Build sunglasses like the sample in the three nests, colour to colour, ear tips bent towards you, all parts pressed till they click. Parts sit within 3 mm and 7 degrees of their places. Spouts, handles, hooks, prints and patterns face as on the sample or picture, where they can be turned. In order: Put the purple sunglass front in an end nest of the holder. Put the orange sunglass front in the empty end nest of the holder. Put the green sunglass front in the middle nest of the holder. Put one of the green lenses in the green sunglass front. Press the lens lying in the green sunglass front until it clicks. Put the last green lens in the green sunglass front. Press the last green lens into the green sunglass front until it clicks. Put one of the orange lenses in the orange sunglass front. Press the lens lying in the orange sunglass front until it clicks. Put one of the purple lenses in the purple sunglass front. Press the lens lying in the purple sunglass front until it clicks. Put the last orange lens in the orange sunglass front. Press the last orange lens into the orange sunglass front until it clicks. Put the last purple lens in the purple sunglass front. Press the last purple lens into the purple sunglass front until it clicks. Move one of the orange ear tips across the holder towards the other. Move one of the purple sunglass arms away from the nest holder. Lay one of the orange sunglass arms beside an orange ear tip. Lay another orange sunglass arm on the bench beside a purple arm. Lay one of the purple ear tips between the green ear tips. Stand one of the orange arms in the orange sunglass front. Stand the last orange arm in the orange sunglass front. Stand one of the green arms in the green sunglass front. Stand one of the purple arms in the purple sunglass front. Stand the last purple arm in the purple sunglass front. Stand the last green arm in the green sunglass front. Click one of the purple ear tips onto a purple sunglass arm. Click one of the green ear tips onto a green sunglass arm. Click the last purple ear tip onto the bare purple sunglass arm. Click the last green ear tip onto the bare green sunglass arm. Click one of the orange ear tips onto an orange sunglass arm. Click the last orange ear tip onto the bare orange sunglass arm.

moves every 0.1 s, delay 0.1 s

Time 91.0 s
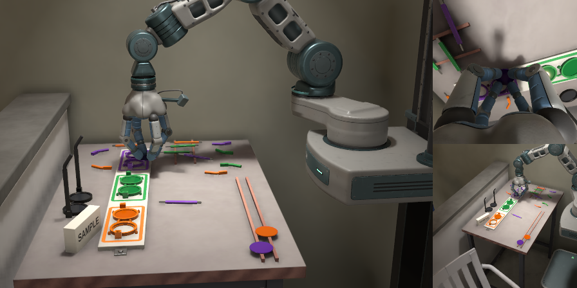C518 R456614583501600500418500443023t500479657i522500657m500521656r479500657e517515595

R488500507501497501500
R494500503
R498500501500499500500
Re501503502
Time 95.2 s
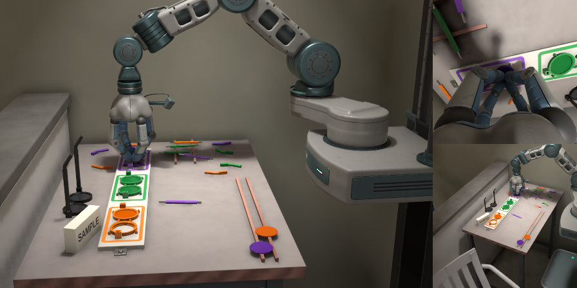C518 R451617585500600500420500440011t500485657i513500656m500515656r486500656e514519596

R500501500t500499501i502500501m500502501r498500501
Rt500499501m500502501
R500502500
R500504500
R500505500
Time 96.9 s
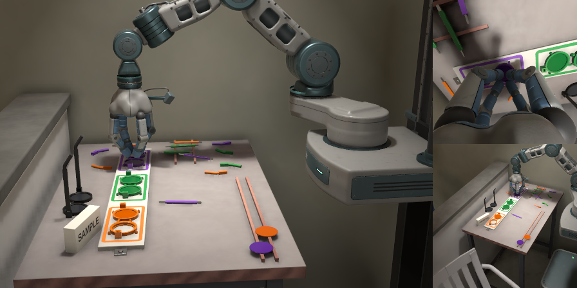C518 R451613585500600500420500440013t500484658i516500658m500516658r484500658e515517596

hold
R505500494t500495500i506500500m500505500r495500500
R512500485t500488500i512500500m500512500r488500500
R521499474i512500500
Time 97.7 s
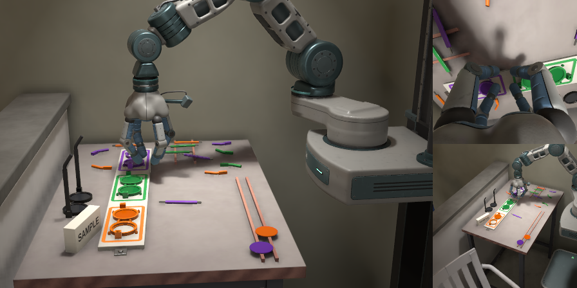C518 R466612566500600500420500441037t500472658i528500658m500528658r472500658e525511589

R539499451e519491483
R539499451
R540498452500501500500
R539498451
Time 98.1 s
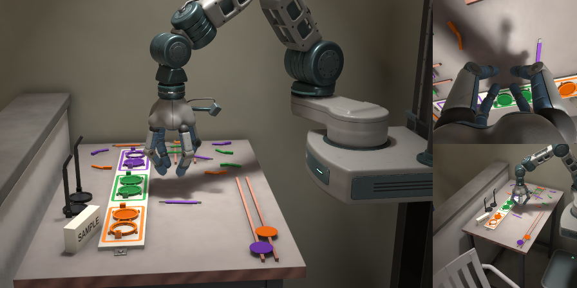C518 R483612546499600500419500441037t500472658i528500658m500528658r472500658e532508581

R539499451
R539499451
R540499452
R540498451
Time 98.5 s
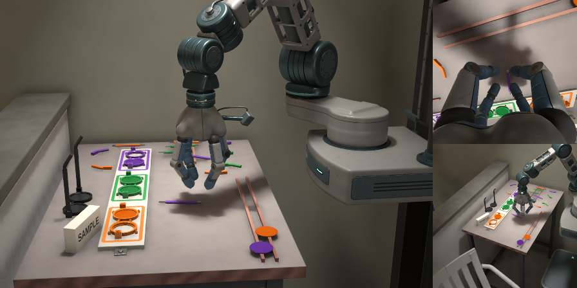C518 R499611526499600501419500441037t500472658i528500658m500528658r472500658e537506572

R540498451499501499500
R539498451e508506476
R538499452
R536499456500500500500
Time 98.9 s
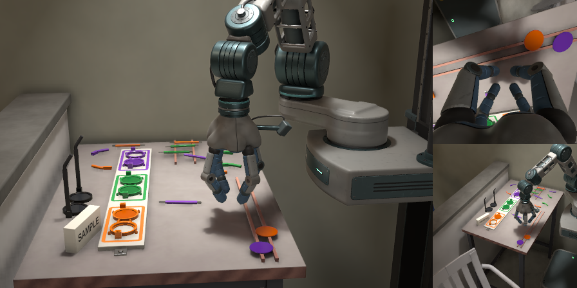C518 R515611505500600500418500442037t500472658i528500658m500528658r472500658e540508562

R532499461
R523499472
R514499483
R507500491
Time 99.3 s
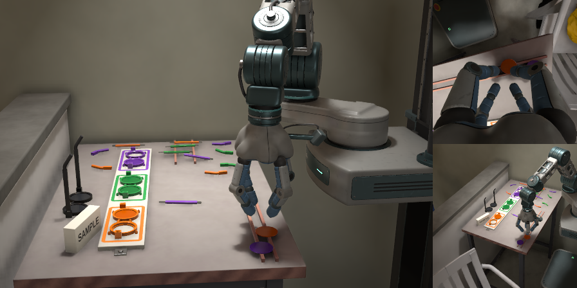C518 R526610493500600500418500442037t500472658i528500658m500528658r472500658e542510553

R504500495
hold
hold
hold
hold
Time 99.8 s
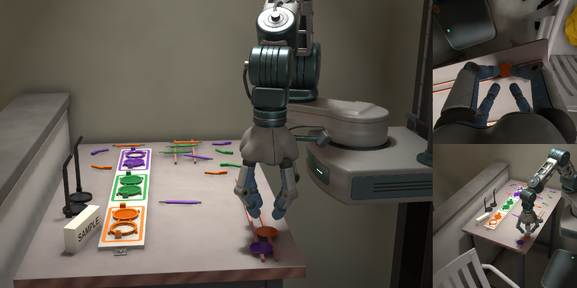C518 R527610492500600500418500442037t500472658i528500658m500528658r472500658e542510553

hold
R500508500500501500500
R500516500
R500519500
R500516500
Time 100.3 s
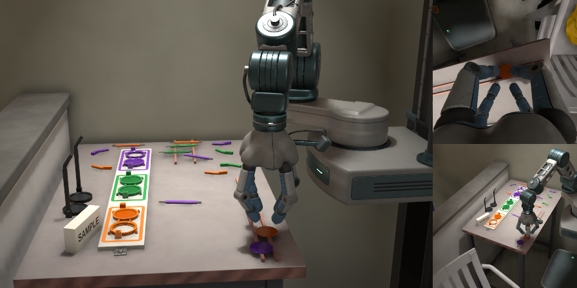C518 R527615492500600500418500443037t500472658i528500658m500528658r472500658e541512550

R500513500
R500510500
R500506500
hold
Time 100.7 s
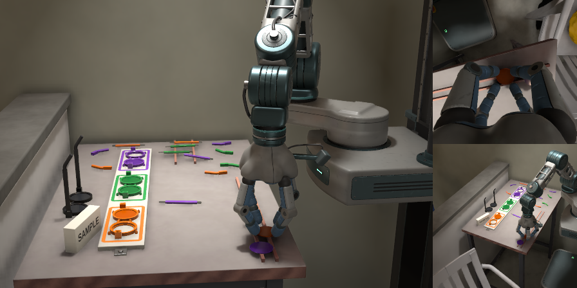C518 R527620491500600500418500443037t500472658i528500658m500528658r472500658e541513549

Rt500500499
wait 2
Rt500510500i494500500m500495500r510500500
hold
Rt500505500i494500500m500494500r505500500
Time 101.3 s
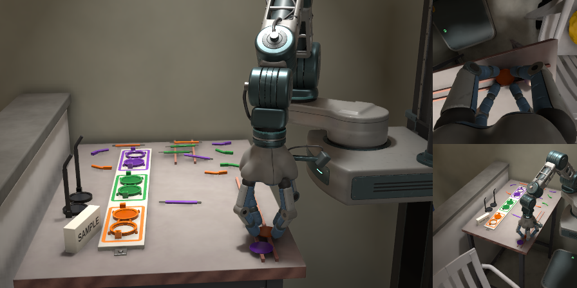C518 R527620491500600500418500443031t500476658i526500658m500526658r476500658e541513549

Rt500503500i494500500m500494500r504500500
Ri495500500m500494500
Rt500503499i496500498m500497498r504500498
Rt500506497i492500496m500493496r509500496
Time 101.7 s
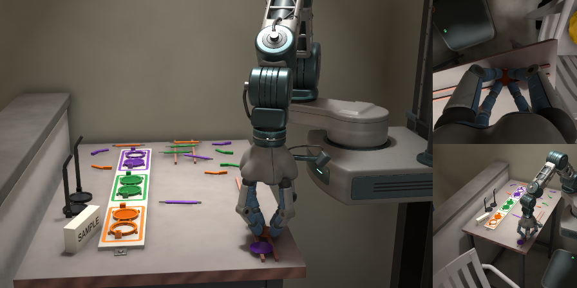C518 R527619491500600500418500443022t500480658i521500658m500521658r480500658e541513549

Ri492500495m500492495r510500495
hold
Ri491500496m500491496
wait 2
R497493500
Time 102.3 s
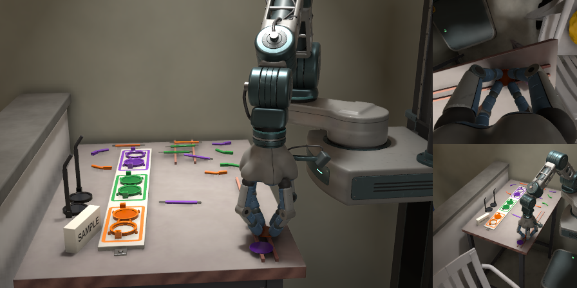C518 R527620491500600500418500443022t500481657i521500657m500522657r480500657e541513549

R492485500
R477485501500499500500
R461491501
R447497501e478510499
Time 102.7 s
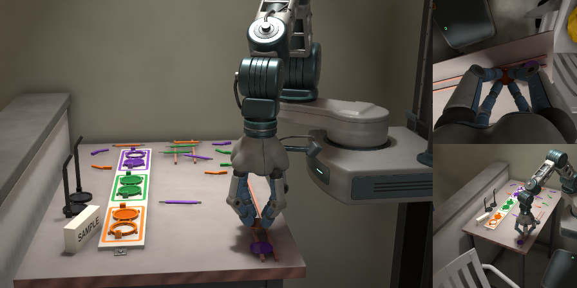C518 R518615492500600500418500442022t500481657i521500658m500522657r480500657e537512550

R440499501500499500500
R437499502
R436499501
R437499502500499500500
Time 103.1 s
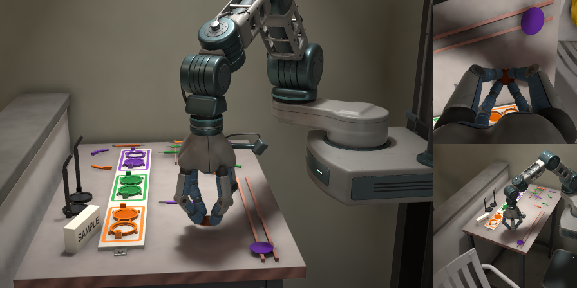C518 R492614492501600500419501441022t500481657i521500658m500522657r480500657e525518548

R438499502
R440499501500499501500e470520492
R445499501
R458499501
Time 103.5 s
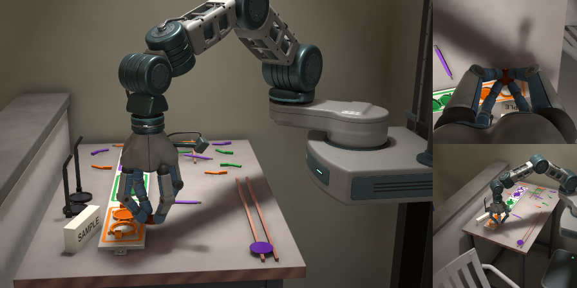C518 R467614493501600500420501440022t500481657i521500658m500522657r480500657e512525544

R472499500
R485500500
R493500500
R497500500
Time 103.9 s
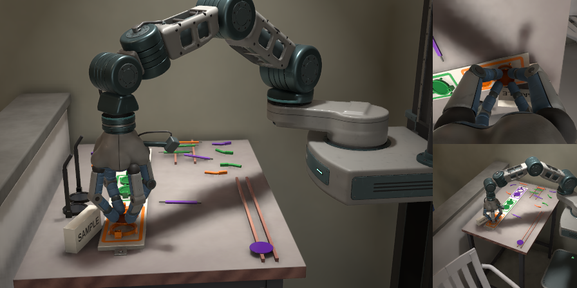C518 R459614493500600500420501440022t500481657i521500658m500522657r480500657e507528543

hold
hold
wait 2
R500504500
R500507500
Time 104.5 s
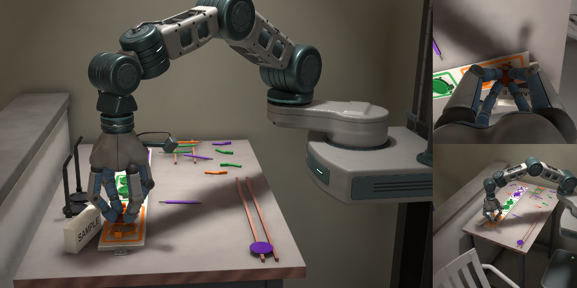C518 R459614493500600500420500440022t500481657i521500658m500522657r480500657e507528542

R500510500
R500509500
hold
R500502500
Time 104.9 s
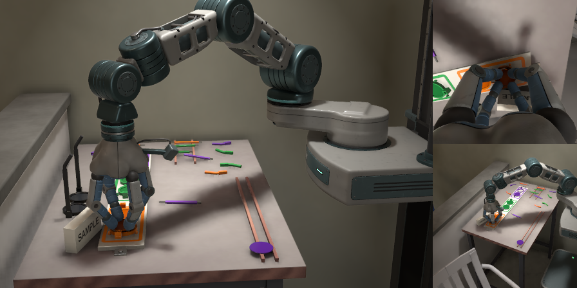C518 R459617493500600500420500440022t500481657i521500658m500522657r480500657e507530542

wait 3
Rt500505497i492500496m500492496r508500496
Rt500500499i497500498m500497498r502500498
Rt500495500i503500500m500502500r496500500
Rt500493500i505500500m500504500r493500500
Rt500493501m500505501r493500501
hold
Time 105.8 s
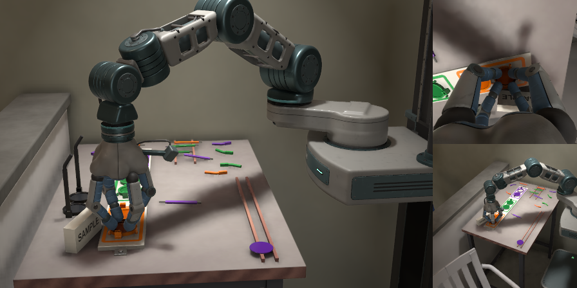C518 R459618493500600500420500440029t500476657i524500657m500524657r476500657e507530542

Rt500499500m500501500
hold
hold
R500499500
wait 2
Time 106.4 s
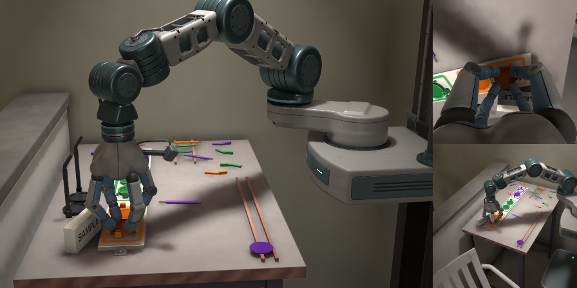C518 R459617493500600500420500440033t500474657i526500657m500526657r473500658e507530542

hold
Rt500511500i489500500m500490500r511500500
Rt500504498i493500497m500493497r508500497
Rt500503500i496500500m500497500r504500500
Rt500504500i496500500m500496500r505500500
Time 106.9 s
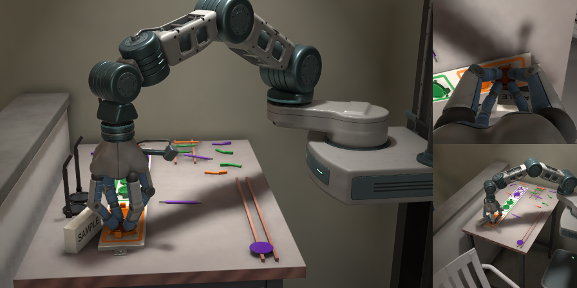C518 R459617493500600500420500440021t500479656i519500656m500519656r481500656e507530542

Rt500502501i498500501m500499501r503500501
Rt500504501i496500501m500497501
Rt500503499i495500498m500495498r506500498
Rt500510495i485500492m500485492r515500492
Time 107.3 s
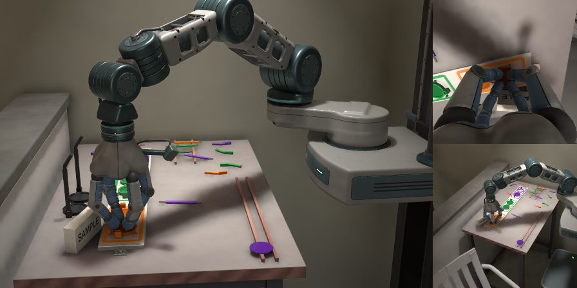C518 R459617493500600500420500440015t500483657i516500657m500517657r484500657e507530542

Rt500503498i496500498m500496498r504500498
Rt500505498i492500496m500492497r508500496
Ri494500497m500494497
Rt500499501i501500501m500501501r499500501
Rt500497502i504500502m500503502r497500502
Rt500498501i501500501m500500501r499500501
Ri502500501m500501501r499500501
R500501500t500499501i503500502m500502502r496500502
R500503500m500502501
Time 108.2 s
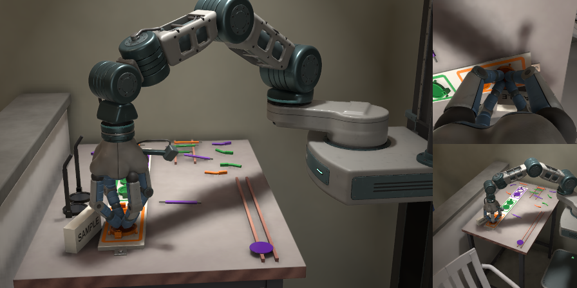C518 R459617493500600500420500440009t500485656i513500656m500514656r488500656e507530542

R500504500r497500501
R500504500
R500506500
R500506500
